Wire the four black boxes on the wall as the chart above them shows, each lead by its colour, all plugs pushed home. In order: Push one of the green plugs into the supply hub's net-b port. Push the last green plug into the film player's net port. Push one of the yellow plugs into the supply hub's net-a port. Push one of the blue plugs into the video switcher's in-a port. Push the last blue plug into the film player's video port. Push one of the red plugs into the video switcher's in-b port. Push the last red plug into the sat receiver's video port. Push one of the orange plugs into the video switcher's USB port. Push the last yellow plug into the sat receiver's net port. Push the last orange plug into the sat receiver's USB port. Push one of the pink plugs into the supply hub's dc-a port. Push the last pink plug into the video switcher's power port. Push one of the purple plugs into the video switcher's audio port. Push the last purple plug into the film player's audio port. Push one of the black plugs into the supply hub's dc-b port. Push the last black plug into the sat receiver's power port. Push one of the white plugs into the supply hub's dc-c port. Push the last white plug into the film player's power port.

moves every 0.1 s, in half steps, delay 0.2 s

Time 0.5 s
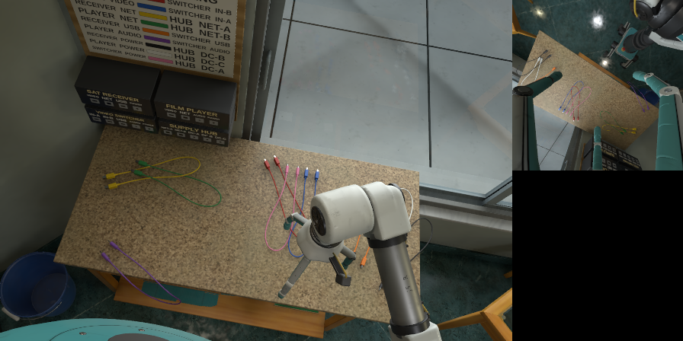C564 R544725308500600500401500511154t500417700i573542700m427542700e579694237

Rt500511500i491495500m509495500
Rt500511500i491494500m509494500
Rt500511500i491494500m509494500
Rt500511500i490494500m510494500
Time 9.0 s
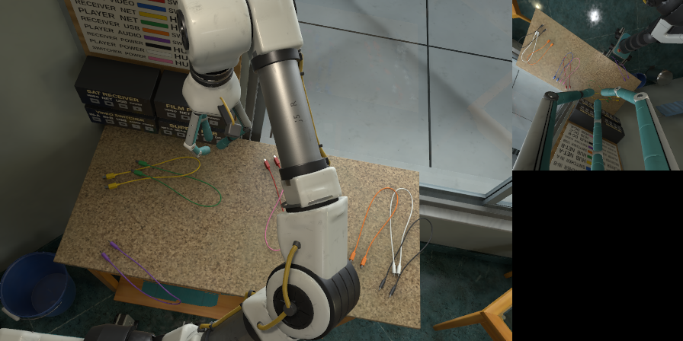C564 R493669347499600501401499511016t500486700i512507700m488507700e527640276

hold
hold
hold
hold
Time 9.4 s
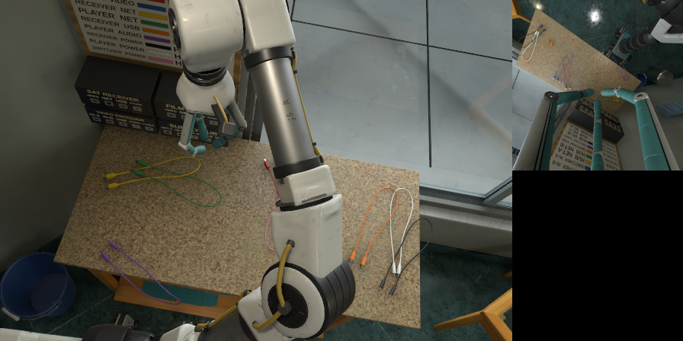C564 R492669347500600501401500511016t500486700i512507700m488507700e526640277

R498496496
R503496494503498500500
R508494491506496503500
R514492488510496504500e521508474
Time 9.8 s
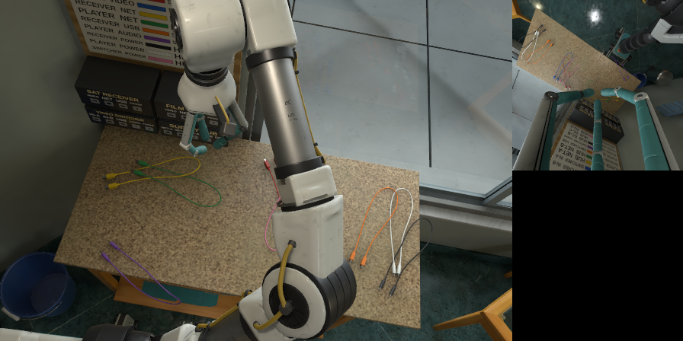C564 R492669347500600501401500511016t500486700i512507700m488507700e527640276

R521490486512494505500e525508463
R526490483513492506500e529510456
R529490480516490506500e535516453
R534490477519488506500e540522447
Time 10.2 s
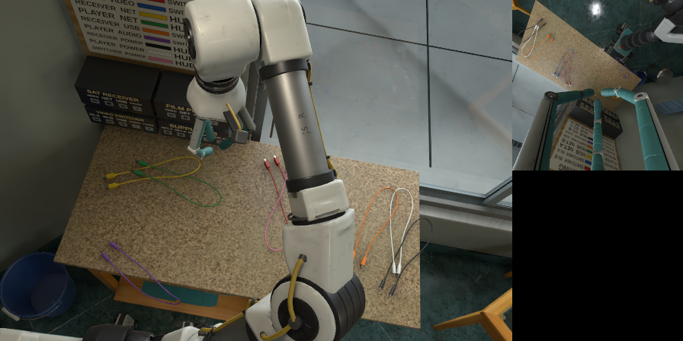C564 R495668346497600506400497508016t500486700i512507700m488507700e529641272

R537490474520486508500e544528440
R540488474524484509500e548532435
R540490471527482509500e552540431
R540492471530480508500e553548430
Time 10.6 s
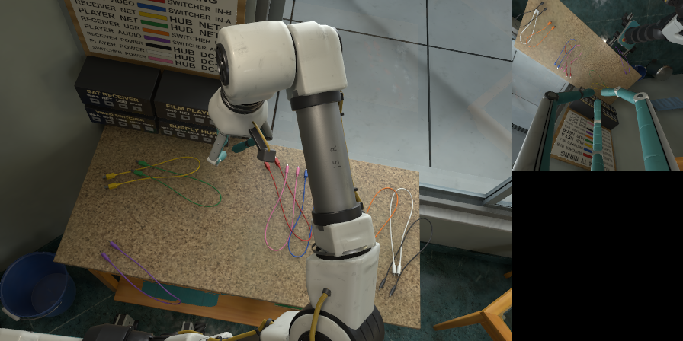C564 R502666343491598517400491500016t500486700i512507700m488507700e535643263

R540496471532478510500e556556429
R537498471534476510500e558566431
R533500473536472508500e559576432
R529500475540470507500e559584438
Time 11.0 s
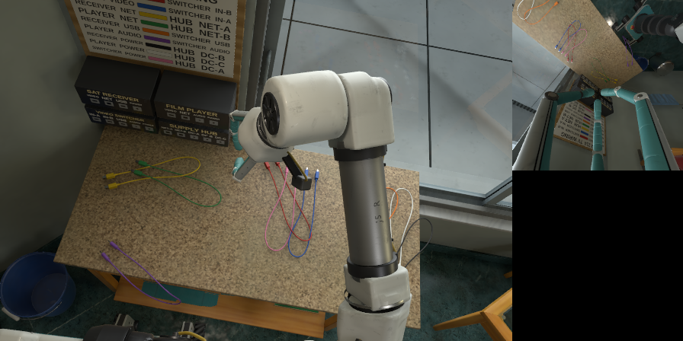C564 R509665340482593533402487485016t500486700i512507700m488507700e544651251

R520502478543468506500e560594443
R512502481546464506500e560604452
R502502483547462505500e558612463
R490500488551460503500e557620476
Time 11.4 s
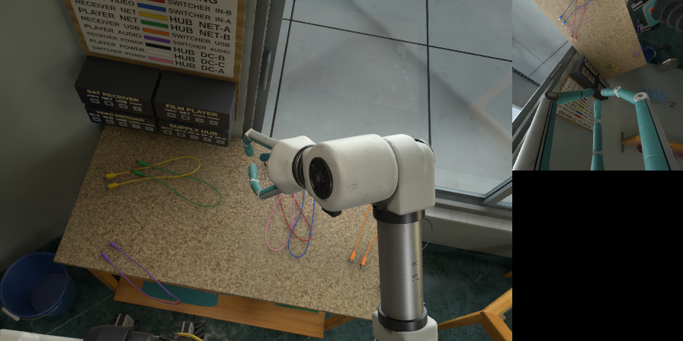C564 R514665337470581550407488464016t500486700i512507700m488507700e554664240

R477498490555458502500e553624489
R461494492558456499500e550626505
R449490494559454497500e545624525
R436486499562454497500e540622545
